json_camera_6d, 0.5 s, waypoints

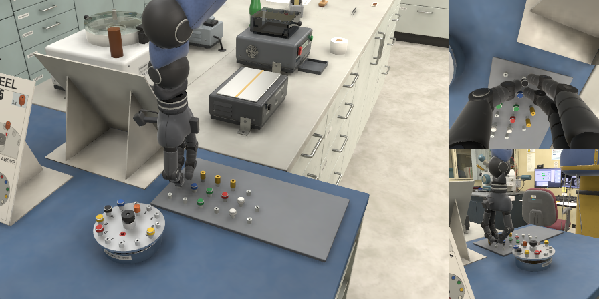R -98 54 1035, 3 78 62, 23 -61 76, 5, tips 0 -15 176, 15 15 178, -15 9 177. Base. Camera 659, 0 -84 -55
{"arm": {"position": [-0.098, 0.054, 1.035], "rotation": [-0.972, -0.125, 0.198, 0.233, -0.608, 0.759], "gripper": 0.005, "thumb": [0.000, -0.015, 0.176], "index": [0.015, 0.015, 0.178], "middle": [-0.015, 0.009, 0.177]}, "base": [0.000, 0.000, 0.000]}

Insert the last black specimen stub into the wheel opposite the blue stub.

{"arm": {"position": [-0.125, 0.043, 0.946], "rotation": [-0.860, -0.274, 0.430, 0.507, -0.552, 0.662], "gripper": 0.000, "thumb": [0.000, -0.013, 0.175], "index": [0.015, 0.011, 0.177], "middle": [-0.015, 0.010, 0.177]}, "base": [0.000, 0.000, 0.000]}
